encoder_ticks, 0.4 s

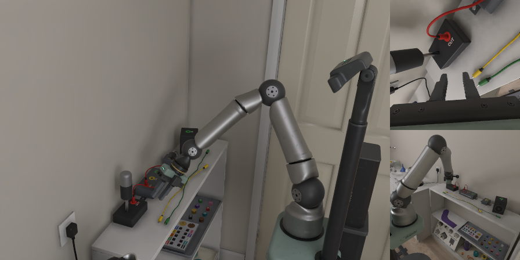R joints 41 33 55 117 -16 12 60, 581 118 105, 46 41 -79, -53 -59 -61, 29. Torso joints 488. Camera 10 1392 1069, 29 -85 -44, -94 -33 3
2513,2421,2674,3383,1868,2180,2729,29,488

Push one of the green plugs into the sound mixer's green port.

2548,2449,2704,3377,1966,2268,2794,29,488
